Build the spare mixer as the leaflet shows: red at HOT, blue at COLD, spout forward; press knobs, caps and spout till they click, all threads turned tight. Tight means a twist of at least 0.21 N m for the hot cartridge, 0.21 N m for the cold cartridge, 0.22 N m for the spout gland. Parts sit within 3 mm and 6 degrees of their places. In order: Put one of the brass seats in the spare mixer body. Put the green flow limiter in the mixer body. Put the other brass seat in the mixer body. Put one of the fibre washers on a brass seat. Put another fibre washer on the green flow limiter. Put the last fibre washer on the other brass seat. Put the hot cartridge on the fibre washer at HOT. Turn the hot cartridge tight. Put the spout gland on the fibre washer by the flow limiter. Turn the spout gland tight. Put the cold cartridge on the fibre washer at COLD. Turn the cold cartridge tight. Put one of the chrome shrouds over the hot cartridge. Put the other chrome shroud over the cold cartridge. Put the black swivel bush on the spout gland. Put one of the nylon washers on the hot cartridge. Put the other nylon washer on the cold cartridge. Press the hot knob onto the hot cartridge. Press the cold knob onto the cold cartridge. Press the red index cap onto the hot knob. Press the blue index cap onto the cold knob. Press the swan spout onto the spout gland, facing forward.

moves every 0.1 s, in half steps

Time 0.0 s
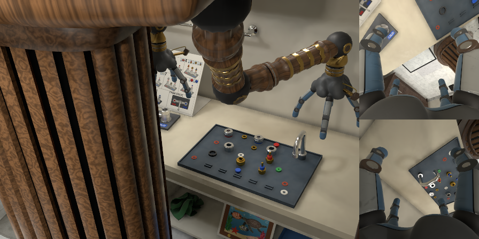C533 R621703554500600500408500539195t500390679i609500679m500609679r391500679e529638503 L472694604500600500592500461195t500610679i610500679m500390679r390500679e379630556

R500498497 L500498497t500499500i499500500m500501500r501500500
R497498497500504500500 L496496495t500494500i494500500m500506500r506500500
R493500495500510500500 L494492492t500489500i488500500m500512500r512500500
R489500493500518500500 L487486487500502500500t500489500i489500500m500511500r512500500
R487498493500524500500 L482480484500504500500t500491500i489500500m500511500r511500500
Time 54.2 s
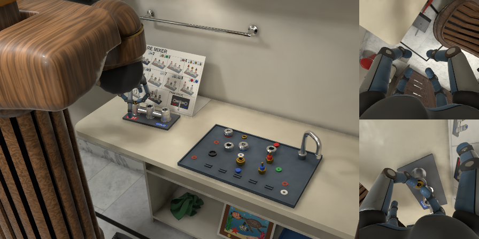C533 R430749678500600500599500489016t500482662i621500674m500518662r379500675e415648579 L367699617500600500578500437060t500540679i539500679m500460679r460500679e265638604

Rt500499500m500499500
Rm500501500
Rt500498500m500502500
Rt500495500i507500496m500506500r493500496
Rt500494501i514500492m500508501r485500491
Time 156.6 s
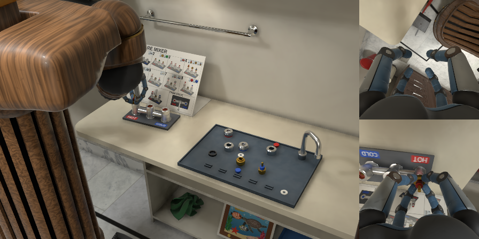C533 R430745678500600500469500595023t500479679i521501678m501522678r479500678e429669573 L367699617500600500578500437060t500540679i539500679m500460679r460500679e265638604

R503496497502598499500
R503496497502596499500i474497484m496473483r527501483
R503496497500596500500
R503496497500596500500
R503496497502598499500e489484506
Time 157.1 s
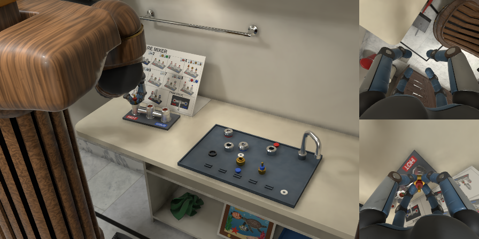C533 R429745678500600499557501582023t500479679i521500678m501522678r479500678e426668574 L367699617500600500578500437060t500540679i539500679m500460679r460500679e265638604

R503496497502598499500
R503496497502596499500
R503496497502596499500
R505496496502598499500
R505496496500598500500
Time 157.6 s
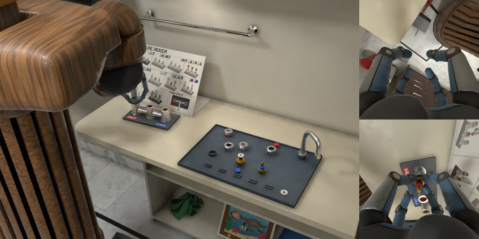C533 R429745679500600500600500503023t500479679i521500678m501522678r479500678e423666574 L367699617500600500578500437060t500540679i539500679m500460679r460500679e265638604

R503496495500596500500e495482507
R503496495502596499500
R503496495502596499500
R503496495500598500500
R503496495499598498500
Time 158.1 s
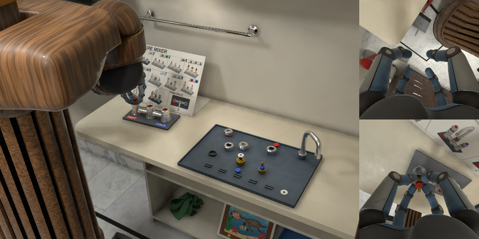C533 R430745679499600500562501422023t500479679i521500678m501522678r479500678e420664574 L367699617500600500578500437060t500540679i539500679m500460679r460500679e265638604

R503496495499594498500t500520488i474496484m495473483
R503496495500576500500
R503496495500556500500
R502496496499530498500
hold
